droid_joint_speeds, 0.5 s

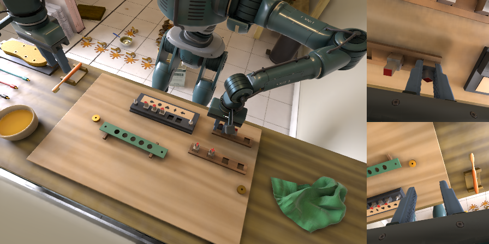R joints 109 26 -94 71 -75 99 -135, 543 -150 1085, 0 0 -100, 0 -100 0, 40. L joints 108 70 -120 120 89 -75 56, 376 307 891, 0 0 -100, 11 -99 0, 18. Torso joints 372. Base. Camera 774 316 1486, -50 -19 -84, -46 88 8

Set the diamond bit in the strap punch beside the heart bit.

[0.00, 0.00, 0.00, 0.00, 0.00, 0.00, 0.00, 0.63, 0.15, -0.05, 0.17, 0.02, 0.21, -0.23, -0.18, 0.89, 0.000, 0.000, 0.000, 0.000]
